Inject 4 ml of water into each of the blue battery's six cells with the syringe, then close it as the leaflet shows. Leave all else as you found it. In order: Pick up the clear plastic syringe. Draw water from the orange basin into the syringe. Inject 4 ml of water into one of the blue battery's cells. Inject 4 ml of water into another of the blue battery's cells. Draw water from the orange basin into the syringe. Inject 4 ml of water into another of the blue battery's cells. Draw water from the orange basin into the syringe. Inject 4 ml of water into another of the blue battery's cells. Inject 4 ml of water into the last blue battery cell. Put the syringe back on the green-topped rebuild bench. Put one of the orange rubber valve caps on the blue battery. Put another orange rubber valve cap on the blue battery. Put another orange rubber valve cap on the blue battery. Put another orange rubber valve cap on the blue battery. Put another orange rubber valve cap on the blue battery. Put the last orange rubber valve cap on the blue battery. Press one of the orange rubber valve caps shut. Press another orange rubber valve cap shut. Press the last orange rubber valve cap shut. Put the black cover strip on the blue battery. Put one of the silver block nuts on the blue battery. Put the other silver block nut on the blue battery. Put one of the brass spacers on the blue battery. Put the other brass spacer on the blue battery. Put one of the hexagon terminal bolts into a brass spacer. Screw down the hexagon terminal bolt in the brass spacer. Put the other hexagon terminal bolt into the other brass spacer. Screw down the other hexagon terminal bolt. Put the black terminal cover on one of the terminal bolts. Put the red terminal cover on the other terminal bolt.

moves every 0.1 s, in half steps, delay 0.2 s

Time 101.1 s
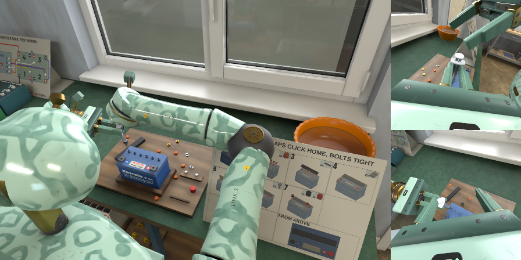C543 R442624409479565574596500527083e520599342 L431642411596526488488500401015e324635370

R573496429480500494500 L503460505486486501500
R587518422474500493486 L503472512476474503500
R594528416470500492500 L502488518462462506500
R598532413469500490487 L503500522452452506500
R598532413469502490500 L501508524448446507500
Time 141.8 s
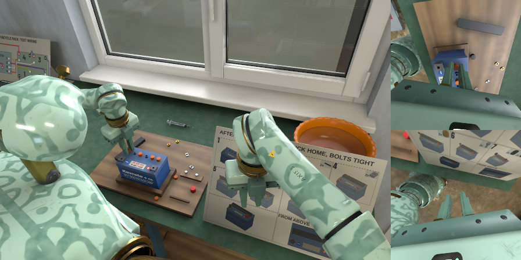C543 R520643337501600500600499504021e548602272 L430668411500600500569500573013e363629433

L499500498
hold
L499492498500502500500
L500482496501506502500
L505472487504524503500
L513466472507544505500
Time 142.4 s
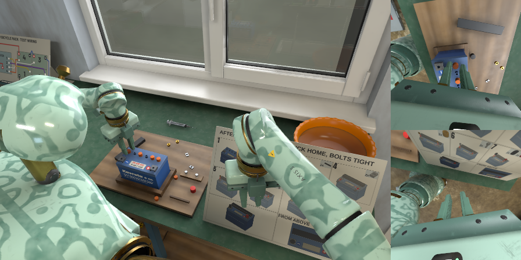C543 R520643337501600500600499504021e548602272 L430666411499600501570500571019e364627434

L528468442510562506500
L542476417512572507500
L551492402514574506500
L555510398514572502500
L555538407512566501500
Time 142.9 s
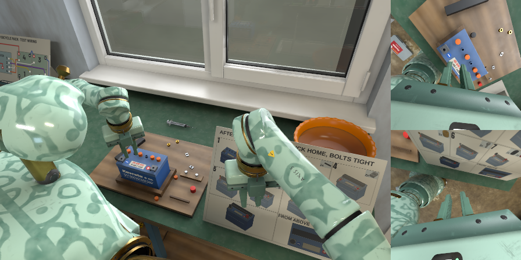C543 R520643337501600500600499504021e548602272 L439660393497599512598500522019e388618434

L552564424509558500500
L542586449505538497500
L531594472503520496500
L517576490e514536491
L508550498e501514497
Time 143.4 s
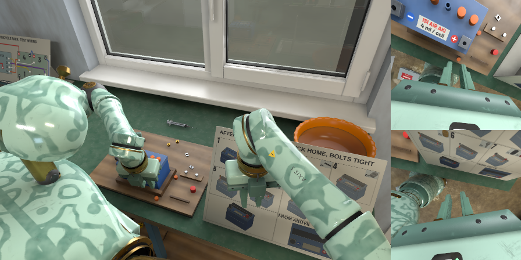C543 R520643337501600500600499504021e548602272 L452678376504598521597501477019e412624427

L503524501e496504500
hold
L498500501
hold
hold
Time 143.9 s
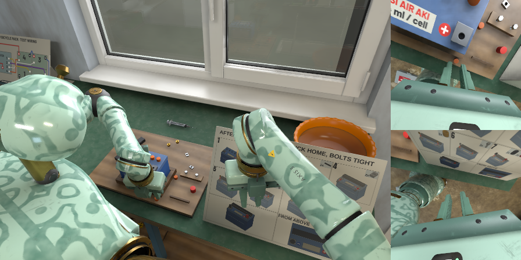C543 R520643337501600500600499504021e548602272 L453685376505598520597500476019e412626426

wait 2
L501514502
L502530504
L501532506
L501526506500500500500e498506501
L499514503
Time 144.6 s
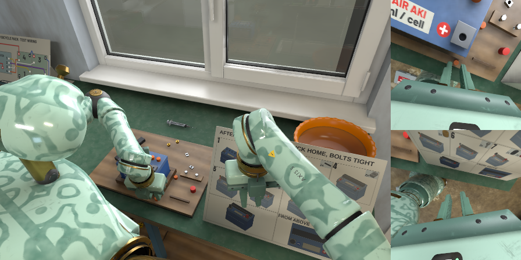C543 R520643337501600500600499504021e548602272 L453689377505598520597500477019e411629426

hold
hold
L499500498500500500493
hold
hold
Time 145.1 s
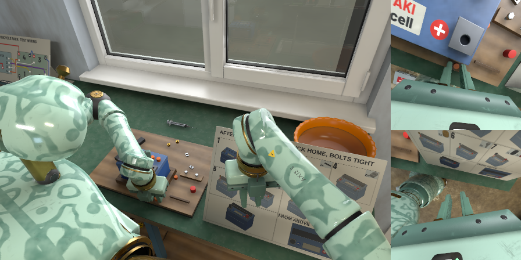C543 R520643337501600500600499504021e548602272 L453692377505598520597500477013e411629426

hold
hold
hold
L498478496500496500500
L497452495500488500500
L495422494500476500500
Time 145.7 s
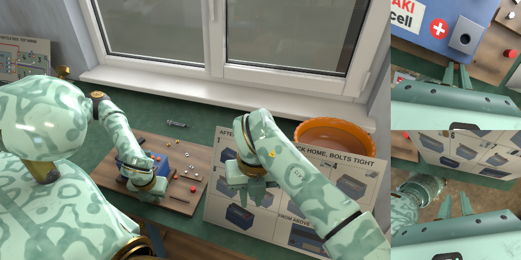C543 R520643337501600500600499504021e548602272 L453692377504598520597500477013e411628426

L491398500500466500500
L487390519500452500500
L484398541500438500500
L483428570500426500500
L484462592501418502500
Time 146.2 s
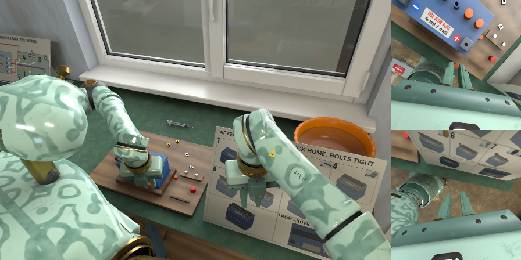C543 R520643337501600500600499504021e548602272 L451667379499598520600499509013e409614428

L485496594499414503500
L488518581500418500500
L491524555502436499500
L494520529503458501500e482508504
L497510512501478502500e492496502
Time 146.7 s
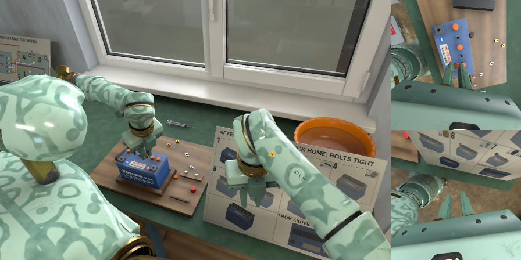C543 R520643337501600500600499504021e548602272 L447663401485598513567500574013e394616433

hold
hold
hold
hold
hold
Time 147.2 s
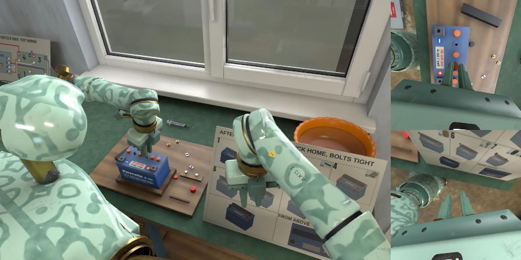C543 R520643337501600500600499504021e548602272 L447665404482598511556500583013e394616433

hold
L497506499
L497510499
L498508501
L500504500
L497502499
L496502497
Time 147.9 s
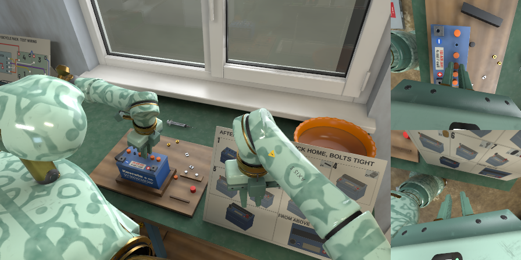C543 R520643337501600500600499504021e548602272 L447666404482598511556500583013e393617433

hold
L500500496
L501500497
L502500499
L501500502
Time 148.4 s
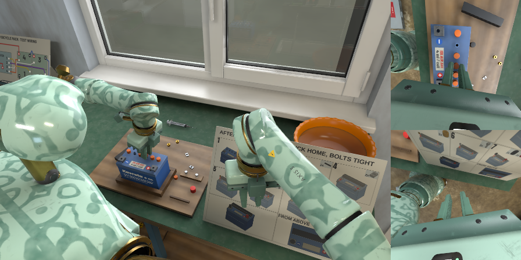C543 R520643337501600500600499504021e548602272 L447667403482598512556500583013e393617433

L499502503
L498504501
L499504498
hold
L499500498
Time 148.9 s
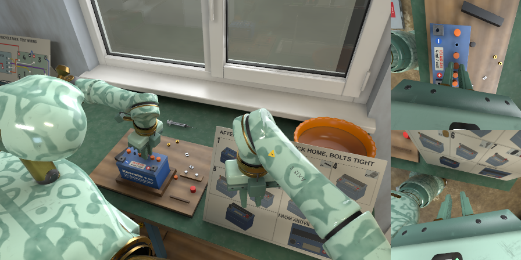C543 R520643337501600500600499504021e548602272 L447668404482598511556500583013e393618433

hold
hold
L497500499500500500506
hold
L500498500
hold
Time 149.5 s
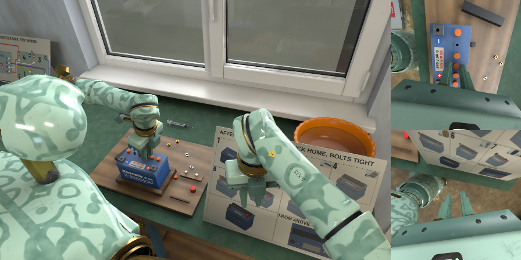C543 R520643337501600500600499504021e548602272 L446668404482598511556500583019e393618433

L500496500
L499488498
L505474497499510498500
L513458496498528496500
L530442494495546494511
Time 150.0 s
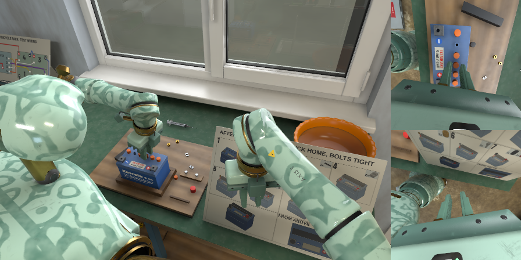C543 R520643337501600500600499504021e548602272 L447665404483598512558500581019e394616433

L554428492492564493500
L574432489492576493538
L587448487490580494500
L591482487489580496528
L585526488489576496500
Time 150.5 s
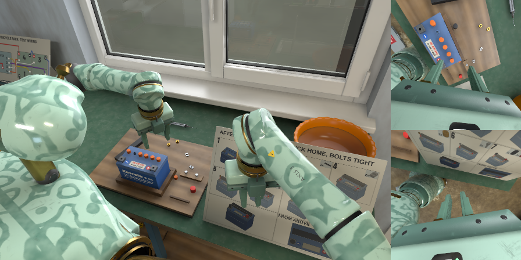C543 R520643337501600500600499504021e548602272 L463649401496599510594500533064e402603429

L569566491490568498500
L550596494493556499503
L531612496493544499500
L519616498495536498500
L510602497497526499500
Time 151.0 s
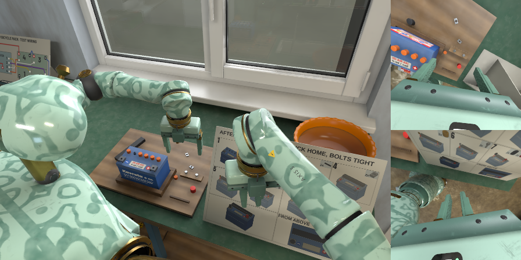C543 R520643337501600500600499504021e548602272 L480667399500600502597501475090e413613426

L504574498497518499500
L499544498497510499500
L497518499
hold
hold
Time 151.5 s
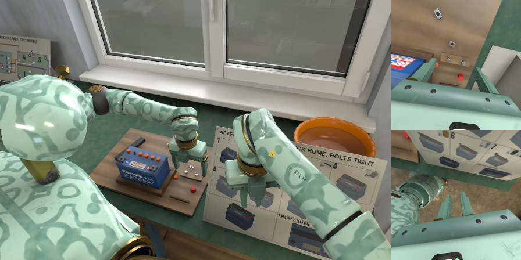C543 R520643337501600500600499504021e548602272 L482685399500600500592500460090e414623425

hold
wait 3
L500510500
L498520501
L498528501503500501500
L498528501
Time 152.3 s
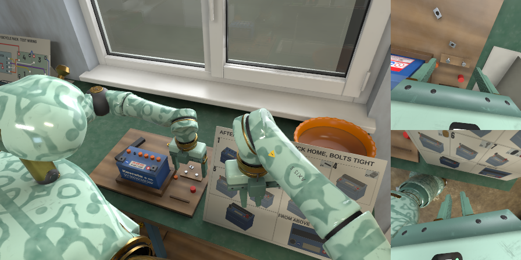C543 R520643337501600500600499504021e548602272 L481688399500600500592500460090e414625425

L499522498
L499514498
L498508496
L496502491
L494498487
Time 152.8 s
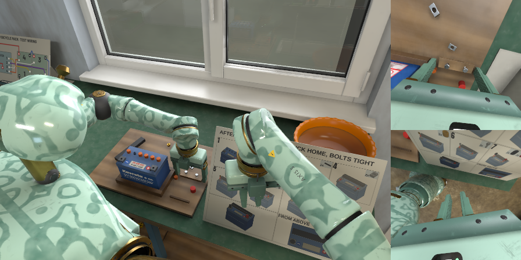C543 R520643337501600500600499504021e548602272 L481692398500600501592501460090e415628424

L494498487
L494498487
L495500485
L496500487
L497498490
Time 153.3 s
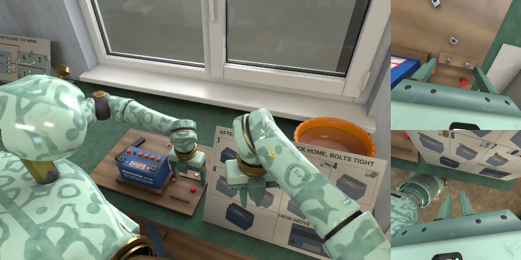C543 R520643337501600500600499504021e548602272 L480692395500600501592500460090e415628424

L497498495
hold
hold
L500494500
L501488502497500499500
L502476504499494498500
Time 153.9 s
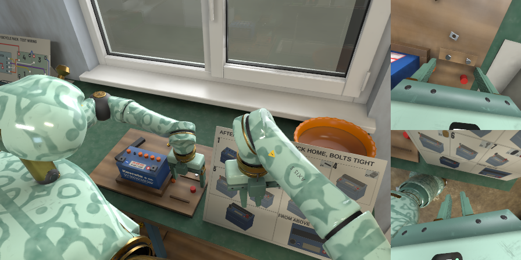C543 R520643337501600500600499504021e548602272 L480692394500600501592501460090e415628424

L500466504502486499500
L496468502506466499500
L492474502510446497484e500500500
L487480500511432499500
L482488500512424501464
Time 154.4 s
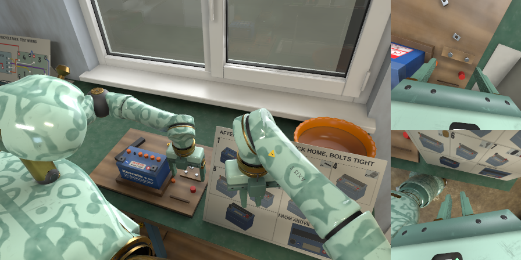C543 R520643337501600500600499504021e548602272 L479685395501600503598500478090e414625425

L479494499514424502500
L475496499513424505477
L472500498512422507500
L474504497511424508500
L476508496510426511497
